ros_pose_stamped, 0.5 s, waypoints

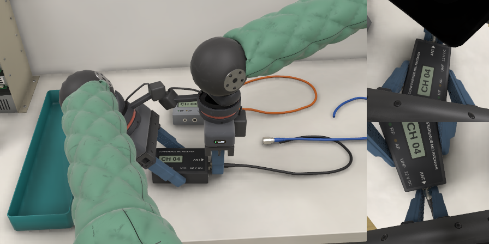R 819 190 23, 1 -1 -100, 66 -75 1, 15. L 873 237 19, -51 -44 -74, -66 75 0, 65. Camera 471 629 598, 53 -54 -65, -73 -68 -3
right_pose: {position: {x: 0.8193, y: 0.1900, z: 0.0225}, orientation: {x: 0.936, y: 0.353, z: 0.002, w: 0.005}}
right_gripper: {position: 0.0148}
left_pose: {position: {x: 0.8733, y: 0.2366, z: 0.0187}, orientation: {x: 0.329, y: -0.873, z: 0.125, w: 0.337}}
left_gripper: {position: 0.0648}

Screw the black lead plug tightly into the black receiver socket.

right_pose: {position: {x: 0.8215, y: 0.1893, z: 0.0206}, orientation: {x: 0.910, y: 0.343, z: -0.084, w: -0.219}}
right_gripper: {position: 0.0001}
left_pose: {position: {x: 0.8737, y: 0.2364, z: 0.0190}, orientation: {x: 0.325, y: -0.874, z: 0.125, w: 0.338}}
left_gripper: {position: 0.0560}
